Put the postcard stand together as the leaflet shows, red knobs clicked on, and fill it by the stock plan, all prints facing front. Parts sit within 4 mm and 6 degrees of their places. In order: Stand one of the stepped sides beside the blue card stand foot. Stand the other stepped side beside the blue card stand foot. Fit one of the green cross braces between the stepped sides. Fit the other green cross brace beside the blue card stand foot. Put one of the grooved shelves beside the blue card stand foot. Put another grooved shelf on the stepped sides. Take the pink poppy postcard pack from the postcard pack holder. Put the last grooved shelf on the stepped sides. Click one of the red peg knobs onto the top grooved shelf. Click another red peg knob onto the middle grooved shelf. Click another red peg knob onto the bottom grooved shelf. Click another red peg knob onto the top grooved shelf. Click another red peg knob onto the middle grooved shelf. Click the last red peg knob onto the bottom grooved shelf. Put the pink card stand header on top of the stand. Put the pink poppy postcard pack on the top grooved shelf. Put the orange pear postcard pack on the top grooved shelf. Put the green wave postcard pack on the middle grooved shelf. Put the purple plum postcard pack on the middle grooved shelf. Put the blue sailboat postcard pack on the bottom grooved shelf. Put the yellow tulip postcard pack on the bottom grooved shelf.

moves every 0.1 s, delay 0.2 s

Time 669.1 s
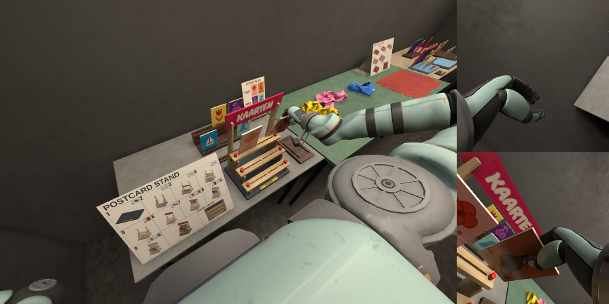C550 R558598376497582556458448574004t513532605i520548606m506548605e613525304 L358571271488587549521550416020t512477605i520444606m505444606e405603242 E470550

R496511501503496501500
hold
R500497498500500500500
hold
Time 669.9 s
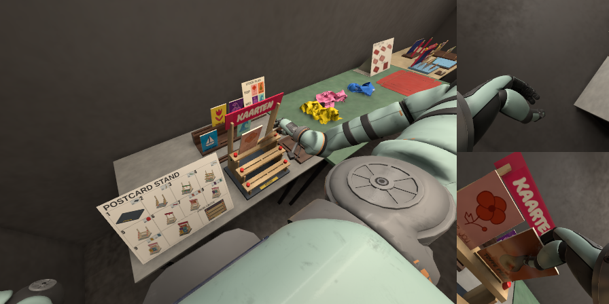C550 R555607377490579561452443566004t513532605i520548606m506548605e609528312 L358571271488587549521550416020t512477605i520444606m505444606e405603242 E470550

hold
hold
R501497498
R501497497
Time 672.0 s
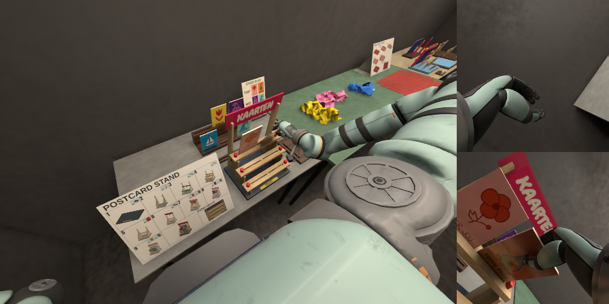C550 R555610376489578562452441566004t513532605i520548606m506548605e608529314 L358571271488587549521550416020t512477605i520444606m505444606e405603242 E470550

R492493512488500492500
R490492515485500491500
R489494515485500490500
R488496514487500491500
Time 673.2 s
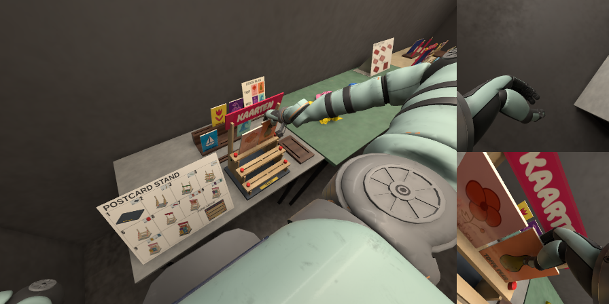C550 R548610387510595529443481580003t513532605i520548606m506548605e602525320 L358571271488587549521550416020t512477605i520444606m505444606e405603242 E470550

hold
R499498500500498500500
R499498501500496500500
R499499501500496500500
hold
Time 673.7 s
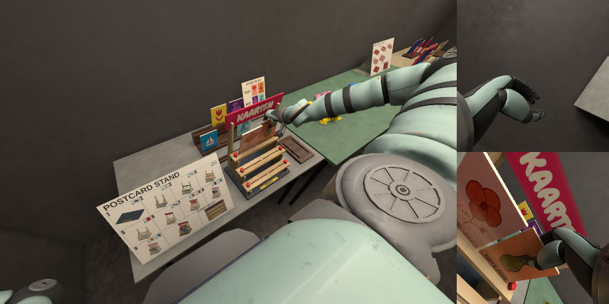C550 R548609387509595529441481579003t513532605i520548606m506548605e602525320 L358571271488587549521550416020t512477605i520444606m505444606e405603242 E470550

R501498498500499500500
R502498496
hold
R501499498
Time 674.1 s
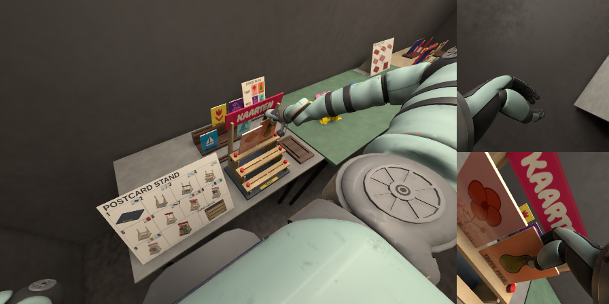C550 R548609387508595530439481577004t513532605i520548606m506548605e603525319 L358571271488587549521550416020t512477605i520444606m505444606e405603242 E470550

hold
hold
Rt500499500i500501500m500501500
Rt501499500
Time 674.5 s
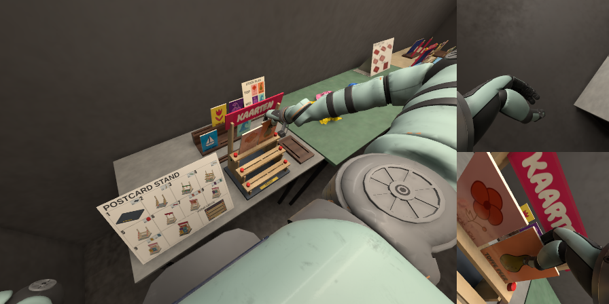C550 R549610387508595530439481577006t513531605i520549606m506549605e603525319 L358571271488587549521550416020t512477605i520444606m505444606e405603242 E470550

hold
Ri500501500m500501500
Rt500499500
Ri500501500
Rm500501500
Ri500501500
Rt499500500
Rm500501500
Ri500501500
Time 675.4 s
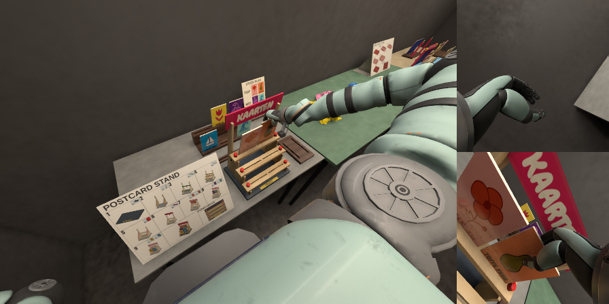C550 R549610387508595530439481577009t513530605i520551606m506551605e603525319 L358571271488587549521550416020t512477605i520444606m505444606e405603242 E470550

Rt500499500
Rt500499499i499502500m499502500
Ri499502500m499502500
Rt500498500i499502500m499502500
Rt499496500i499502500m499502500
Rt499496500i499502500m499502500
Rt499496500i499502500m499502500
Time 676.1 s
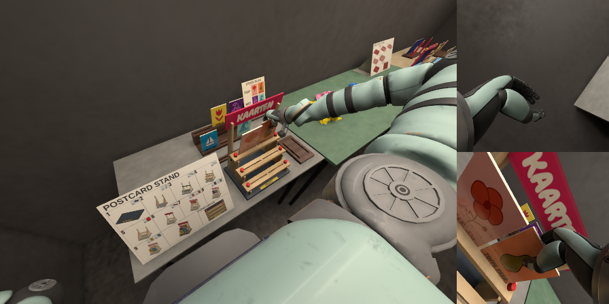C550 R549610387508595530439481577013t512528604i519554606m504553605e603525319 L358571271488587549521550416020t512477605i520444606m505444606e405603242 E470550

Rt499495500i499502500m499503500
Ri500502500
Ri500502500m500503500
Rt500498500i500502500
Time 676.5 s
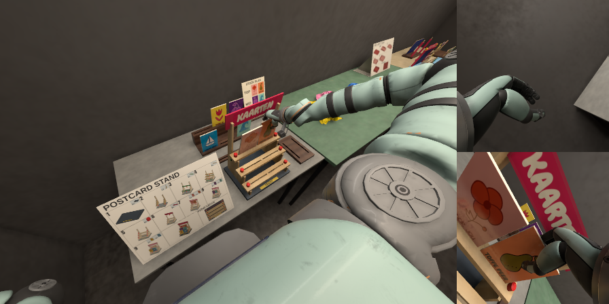C550 R549610387508595530439481577021t511523604i517556606m503556605e603525319 L358571271488587549521550416020t512477605i520444606m505444606e405603242 E470550

Rm500501500
hold
hold
hold
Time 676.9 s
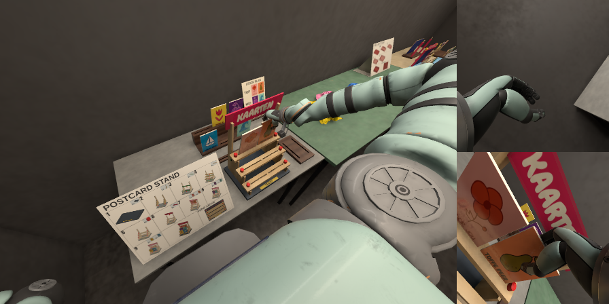C550 R549610387508595530439481577024t511521604i518558606m503558605e603525319 L358571271488587549521550416020t512477605i520444606m505444606e405603242 E470550

hold
hold
hold
hold
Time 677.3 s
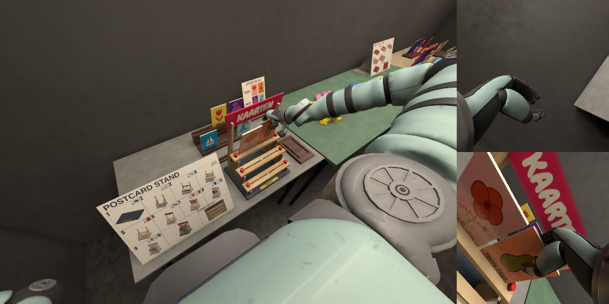C550 R549610387508595530439481577024t511521604i517558606m503558605e603525319 L358571271488587549521550416020t512477605i520444606m505444606e405603242 E470550

hold
hold
R499487498
R497476497
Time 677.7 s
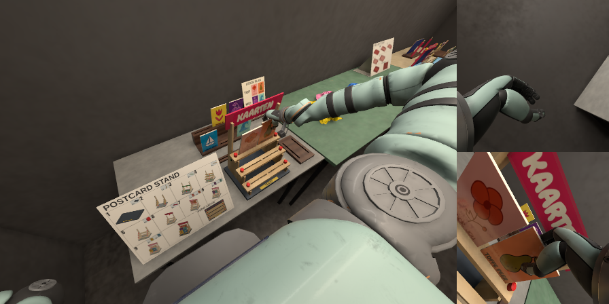C550 R549610387508595530439481577024t511521604i517558606m503558605e603525319 L358571271488587549521550416020t512477605i520444606m505444606e405603242 E470550

R497472496
R497472496
R497472496
R500470496498500501500
